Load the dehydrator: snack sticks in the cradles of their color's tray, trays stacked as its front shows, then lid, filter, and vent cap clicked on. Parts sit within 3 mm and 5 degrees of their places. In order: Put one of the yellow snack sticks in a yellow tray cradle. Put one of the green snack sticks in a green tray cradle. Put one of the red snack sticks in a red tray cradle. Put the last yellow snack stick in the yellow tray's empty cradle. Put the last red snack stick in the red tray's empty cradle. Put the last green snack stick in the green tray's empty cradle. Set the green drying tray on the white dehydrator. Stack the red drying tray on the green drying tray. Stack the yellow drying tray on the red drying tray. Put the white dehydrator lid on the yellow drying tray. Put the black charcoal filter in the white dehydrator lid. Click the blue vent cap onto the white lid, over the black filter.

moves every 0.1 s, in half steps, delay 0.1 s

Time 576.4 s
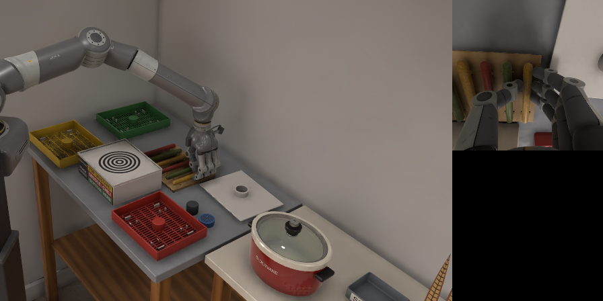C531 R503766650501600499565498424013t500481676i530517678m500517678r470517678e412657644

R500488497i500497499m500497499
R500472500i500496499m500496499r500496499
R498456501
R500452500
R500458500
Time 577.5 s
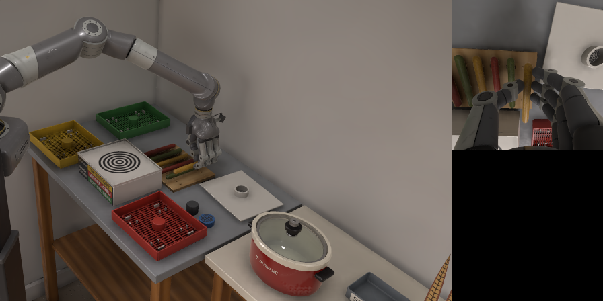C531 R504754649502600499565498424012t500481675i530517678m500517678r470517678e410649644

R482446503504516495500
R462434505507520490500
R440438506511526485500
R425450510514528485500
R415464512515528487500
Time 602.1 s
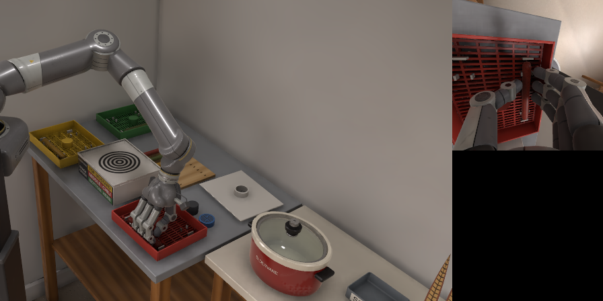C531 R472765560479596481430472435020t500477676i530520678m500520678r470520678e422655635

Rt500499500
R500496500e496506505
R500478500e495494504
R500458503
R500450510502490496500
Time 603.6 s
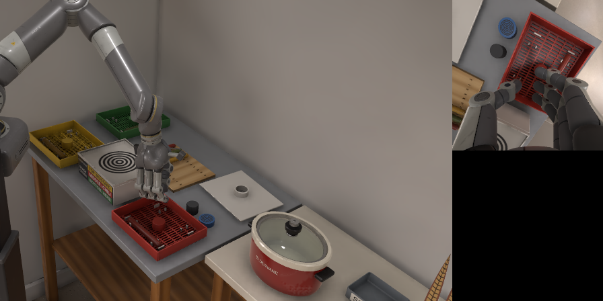C531 R474744587519598499462507408023t500476676i530522678m500522678r470522678e399624641

R507486589508468484500e455476510
R509486597503468488500e457482512
R511488603500468493500e459490515
R513492607498466494500
R512494605498466497500
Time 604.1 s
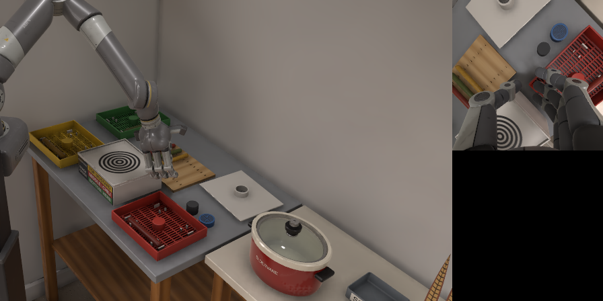C531 R477741614529595510493512401023t500476676i530522678m500522678r470522678e386618644

R512496605496466498500
R514500604496466501500
R514504604494466505500
R514508601490468507500
R513512597489468508500e508544521
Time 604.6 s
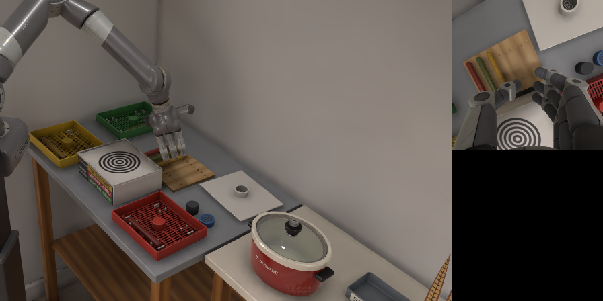C531 R480741643524596513525507403023t500476676i530522678m500522678r470522678e381622648

R511516591488470511500e514548519
R511520581488470514500e527550513
R511526573486470515500
R510536565486472515500
R507542557486474515500
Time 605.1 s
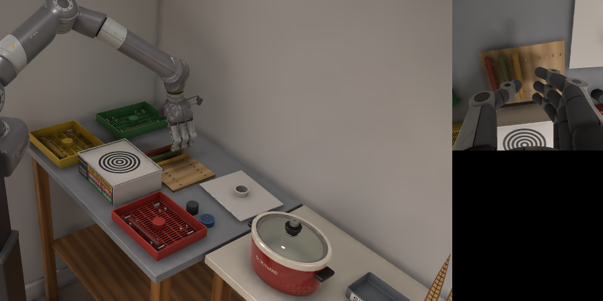C531 R483746666509600504551499414023t500476676i530522678m500522678r470522678e386635653

R505546538491478511500
R502542520496482505500
R501524509
hold
R500500500500500500500
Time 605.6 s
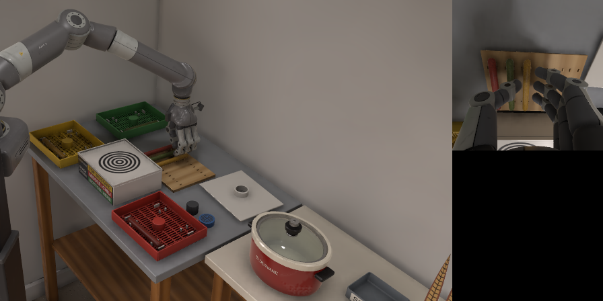C531 R484756673502600498564498423023t500476676i530522678m500522678r470522678e394648653

hold
hold
R499516496503500500500
R499532491
R500536493
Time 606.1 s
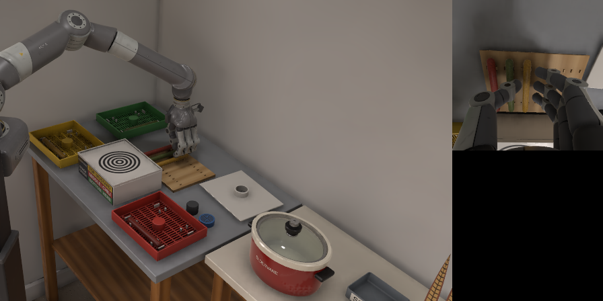C531 R483759673501600499564499423023t500476676i530522678m500522678r470522678e395648653

R499532498
R497526500
R498520501t500504500i500495500m500496500r500495500
R498512501t500505500i500494500m500495500
R497506502t500505500m500495500r500494500
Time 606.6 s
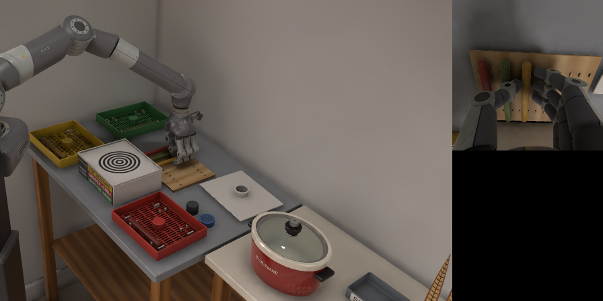C531 R483766672501600500564499423020t500477676i530519678m500520678r470520678e396652653

Rt500499500i500495500m500495500r500494500
Ri500499500m500495500r500499500
Rt500502499i500499499m500499499r500499499
Rt500506498i500499499m500500499r500499499
Rt500509498i500496499m500499499r500497499
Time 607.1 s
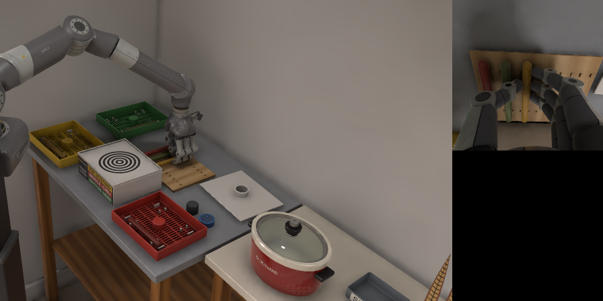C531 R483766673501600500564499423014t500478676i530516678m500516678r470516678e396652654

Rt500509498i500496499m500497499
Rr500496499
R499502498
R499492498
R499478498i500495499m500496499
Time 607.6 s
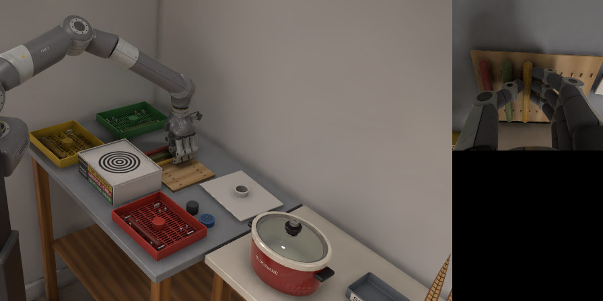C531 R483766673501600500564499423012t500481676i530516678m500516678r470516678e396652654

R500462500
R500454500
R500456500
R500464500
R500478500
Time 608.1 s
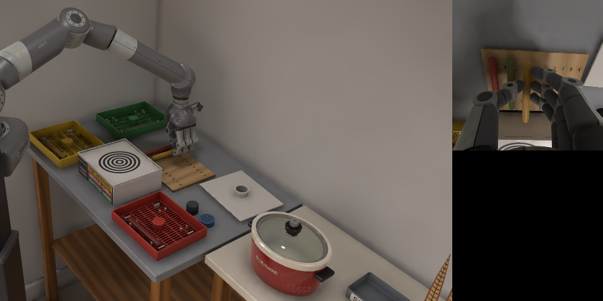C531 R483755673501600500564499423012t500481676i530515679m500516678r470516678e394646653

hold
hold
hold
R496472501502492499500e487484502
R487444502502484496500e471458501
R469430508507476490500
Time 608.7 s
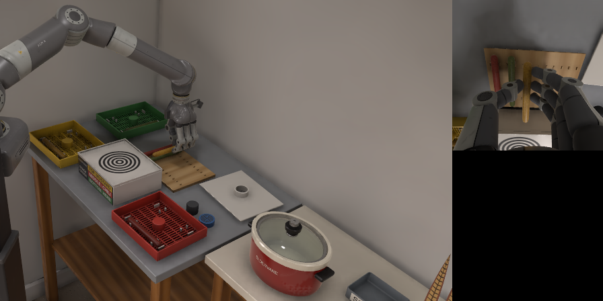C531 R483752673501600500566499425012t500481676i530515679m500516678r470516678e393643653

R454436511511472485500
R441448513511470485500
R435460515511470485500
R430470516510470483500
R426478517510470483500
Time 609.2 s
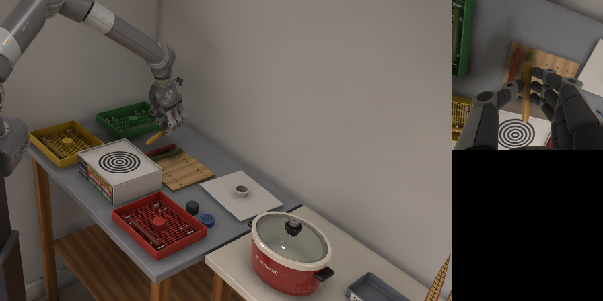C531 R470736676513598512583495445012t500481676i530515679m500516678r470516678e375621650

R420486519507468485500
R414492521506466488500e447446467
R410496523503466490500
R406500524498466494500
R404504525496464495500
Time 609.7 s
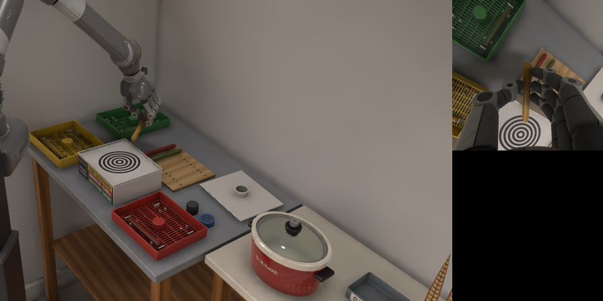C531 R447732681521595524595486472012t500481676i530515679m500516678r470516678e360605641

R403510526496464498500
R404514525494464499500
R406518526493464497500
R406522526494464495500
R407524525494464495500e462500498
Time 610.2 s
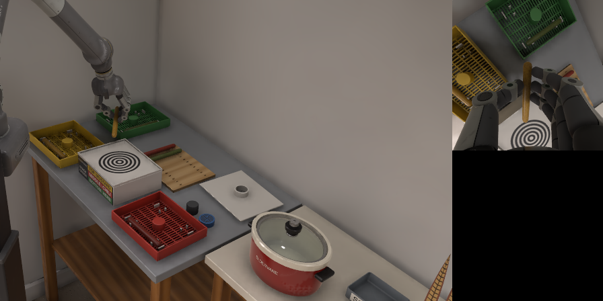C531 R420735688516595526598482507012t500481676i530515679m500516678r470516678e350598636

R410528523493466493500
R413532523490466490500
R418534523491468487500
R422536522491468487500
R431542518488468487500
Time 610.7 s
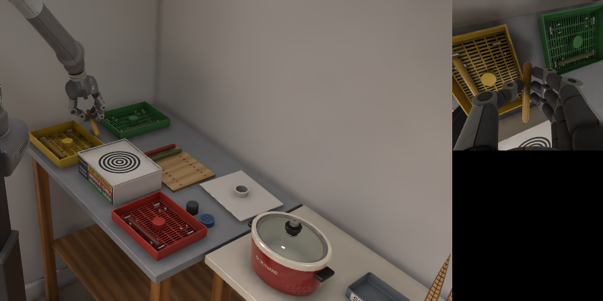C531 R395743695516596524588475540012t500480676i530515679m500516678r470516678e337601637

R443546517488470487500
R461542511492476489500
R479532505494482492500
R494518502
hold
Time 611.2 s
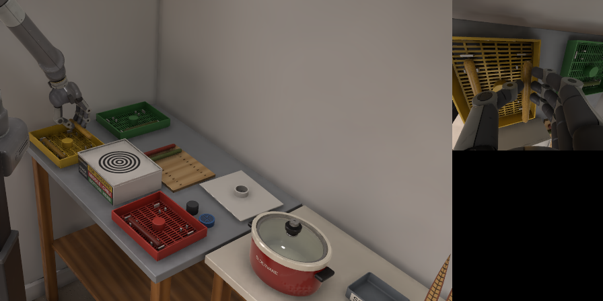C531 R382755698522596520572471563012t500480676i530515679m500516678r470516678e326610642

hold
R502498499500500500500
R502502499
R500518500500498500500
R498532501
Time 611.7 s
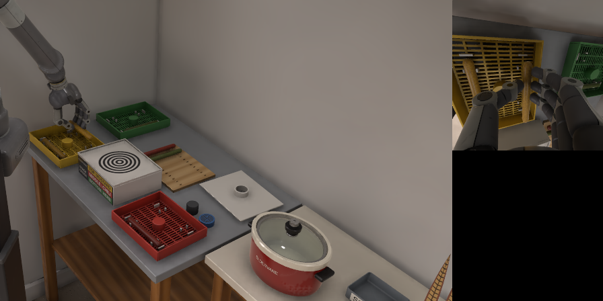C531 R382756698522596520571471564012t500480676i530515679m500516678r470516678e326611642

R500534500
R500528500
R500524500
R500518500t500506498i500496498m500498499r500497499
Rt500502500i500499500m500499500r500499500
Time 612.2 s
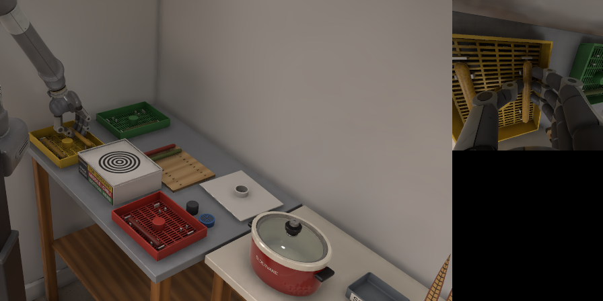C531 R382764699521596520570471565012t500480676i530515679m500516678r470516678e331614647

Rt500499500i500501500m500501500r500501500
Rt500498500i500503500m500502500r500502500
R500498500t500497500i500504500m500504500r500504500
Rt500496500i500506500m500505500r500505500
Rt500497500
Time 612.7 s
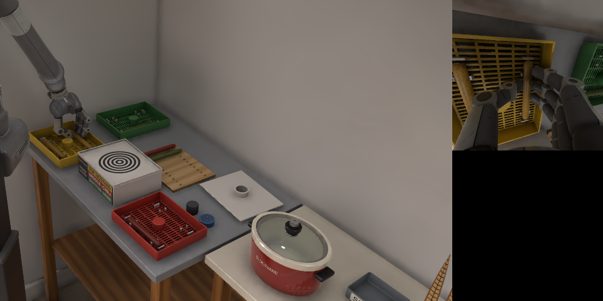C531 R382765699521596520571471565016t500478676i530518678m500518678r470518678e331615647

hold
hold
R500478500
R502458499499498498500
R506450495497490500500
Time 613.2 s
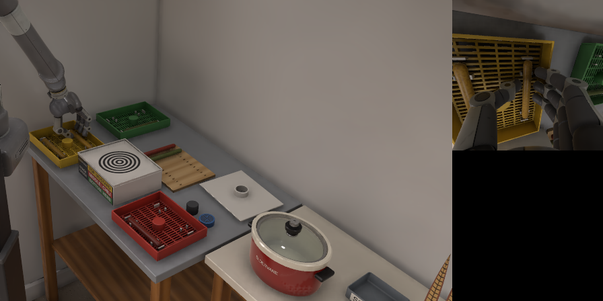C531 R382763699521596520570471565023t500476676i530522679m500522678r470522678e330614646

R516452495497480500500e520462476
R534458493500472500500e560452477
R547464486501468502500e590450474
R557470483501466502500
R561476483500466500500
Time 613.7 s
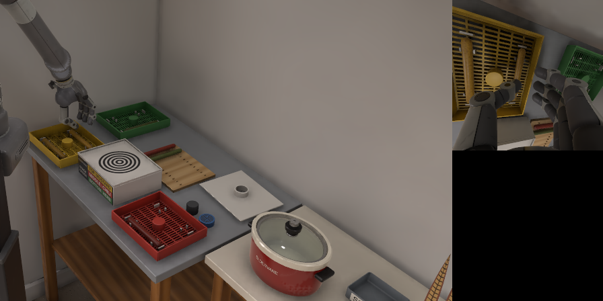C531 R390750696517596524553471580023t500476676i530522679m500522678r470522678e346600637

R564480483499466496500
R566484482498466494500
R565486480497466492500
R568490481497468490500
R568494481496470488500
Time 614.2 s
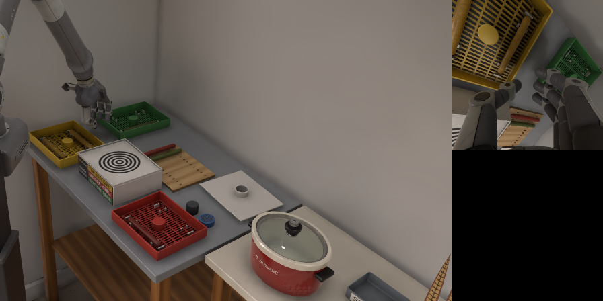C531 R406745692513595527526470592023t500476676i530522679m500522678r470522678e364596632

R566496482495470489500
R566498482493470487500
R568500481493470487500
R566502482492468489500
R564502483489468491500
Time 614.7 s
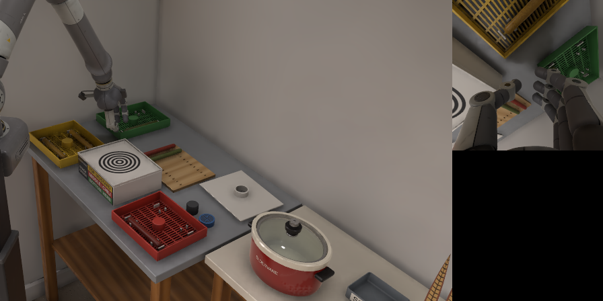C531 R425744687516595527494474596023t500476676i530522679m500522678r470522678e377596628

R563506484486470495500
R561508485483472497500e522524516
R558510485481472501500e522530521
R552512487482472506500e531534519
R551516488483474507500e539538516
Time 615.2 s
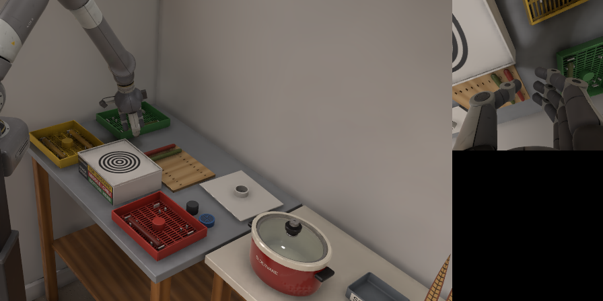C531 R442746682513598517465488593023t500476676i530522679m500522678r470522678e386602630

R549520489483474510500
R543526491483472510500
R537528493487472509500
R524530495491478509500
R512528496496484505500
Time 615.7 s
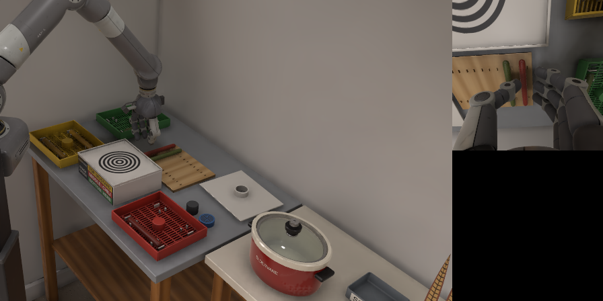C531 R454753679501600504441498581023t500476676i530522679m500522678r470522678e398614634

R504516499498492501500
hold
hold
hold
R500518500500498500500
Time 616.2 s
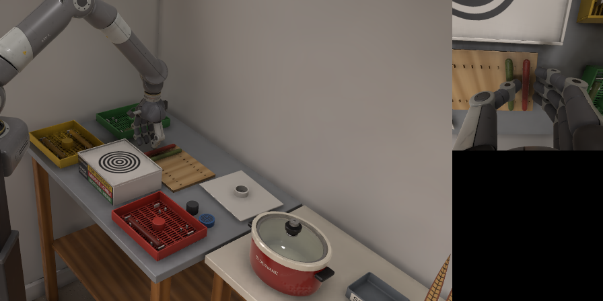C531 R456756679499600501436498577023t500476676i530522679m500522678r470522678e401618635

R499534498
R499538498
R500530500
R499524498
R500518500t500505500i500494500m500495500r500495500
